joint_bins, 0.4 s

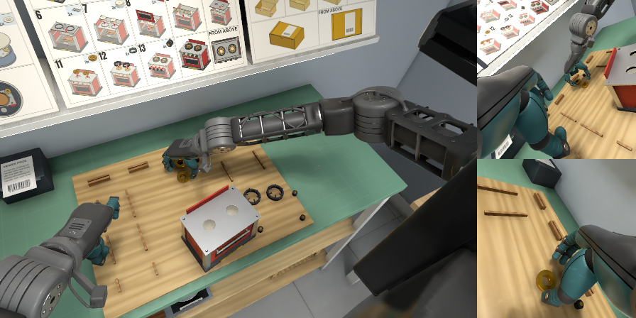R joints 68 19 -96 74 49 -39 38, 610 17 50, 2 1 -100, 82 57 2, 55, tips 15 12 125, 23 82 125, 6 82 125, -10 40 66. L joints 27 90 -48 133 66 -23 12, 436 247 212, 20 -17 -96, -74 62 -26, 32, tips 15 -14 108, 15 -79 109, 6 -43 74, -10 -40 66. Torso joints 540. Base. Camera 113 222 798, 48 -39 -79, -55 -83 9

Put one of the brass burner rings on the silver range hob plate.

124 126 128 123 126 132 127 146 128 128 128 128 128 128 128 128 128 128 128 128 128 128 128 128 128 128 128 86 128 128 128 128 128 128 128 128 128 128 128 128 128 128 128 128
